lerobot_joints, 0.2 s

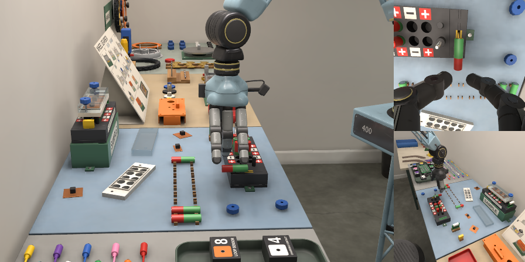R joints 49 21 37 126 -16 37 -70, 548 -126 110, 2 5 -100, 35 94 6, 21, tips 0 -23 176, 30 122 159, 0 21 178, -30 124 157. Torso joints 477. Camera 1043 862 558, -37 -86 -35, -92 39 0
{"j1.pos": 48.5, "j2.pos": 21.2, "j3.pos": 37.2, "j4.pos": 125.7, "j5.pos": -15.8, "j6.pos": 37.4, "j7.pos": -70.2, "grip.pos": 14, "thumb_x.pos": 0.0, "thumb_y.pos": -23.4, "thumb_z.pos": 175.5, "index_x.pos": 30.3, "index_y.pos": 122.1, "index_z.pos": 159.3, "middle_x.pos": 0.0, "middle_y.pos": 21.1, "middle_z.pos": 177.7, "ring_x.pos": -30.3, "ring_y.pos": 124.4, "ring_z.pos": 157.3, "t1.pos": 476.8}

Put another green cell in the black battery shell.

{"j1.pos": 46.3, "j2.pos": 23.9, "j3.pos": 34.9, "j4.pos": 126.7, "j5.pos": -18.6, "j6.pos": 34.0, "j7.pos": -67.9, "grip.pos": 14, "thumb_x.pos": 0.0, "thumb_y.pos": -23.2, "thumb_z.pos": 175.6, "index_x.pos": 30.3, "index_y.pos": 125.1, "index_z.pos": 156.4, "middle_x.pos": 0.0, "middle_y.pos": 21.5, "middle_z.pos": 177.8, "ring_x.pos": -30.3, "ring_y.pos": 124.4, "ring_z.pos": 157.2, "t1.pos": 476.8}
